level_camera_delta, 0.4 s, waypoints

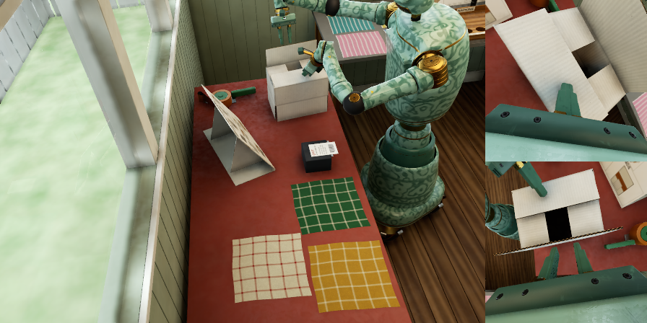R 96 1051 1889, 7 91 -41, -98 -1 -19, 30. L 170 1134 1724, -37 80 47, 55 -21 81, 0. Base. Camera 1353, -8 70 71, 99 11 0

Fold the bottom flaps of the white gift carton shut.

R499510498 L499507501500500499500 B500500500
